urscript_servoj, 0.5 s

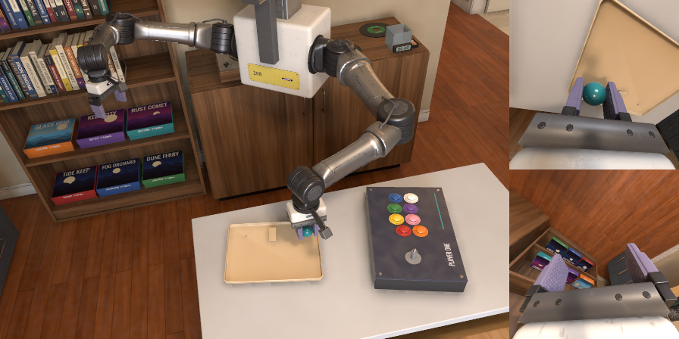R joints 115 56 -102 93 105 -97 122, 534 -360 1090, 1 2 -100, 100 7 2, 94. L joints 89 50 -94 79 -90 85 72, 605 370 906, 0 -1 -100, 68 -73 1, 33. Torso joints 338. Base. Camera 1331 727 1860, -62 -43 -66, -50 86 -10
servoj([2.0102, 0.9816, -1.7854, 1.6231, 1.8250, -1.6896, 2.1313]) # right
rq_move(0) # right
servoj([1.5508, 0.8690, -1.6456, 1.3744, -1.5627, 1.4748, 1.2527]) # left
rq_move(166) # left
set_torso([0.338])
set_base([0.000, 0.000, 0.0000])

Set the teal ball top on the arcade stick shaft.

servoj([2.0120, 0.9803, -1.7847, 1.6212, 1.8262, -1.6923, 2.1310]) # right
servoj([1.5830, 1.0283, -1.6421, 1.2837, -1.5460, 1.5180, 1.4013]) # left
rq_move(191) # left
set_torso([0.337])
set_base([0.000, 0.000, -0.0004])
